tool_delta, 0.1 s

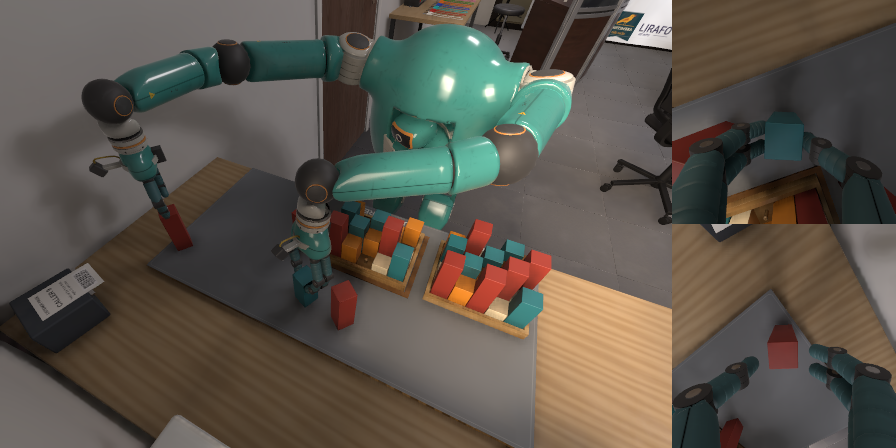R -384 488 513, 0 100 0, -51 0 86, 54, tips 0 -36 145, 12 35 147, -12 35 146. L -51 546 360, -12 99 -11, -66 0 75, 33, tips 0 25 145, 12 -25 147, -12 -25 146. Base. Camera 1406, 2 73 68, 100 -2 0

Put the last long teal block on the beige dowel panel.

R500500500500500500501t500500500i500500500m500500500 L503500473500500500485t500483494i500513496m500513496 B500500500
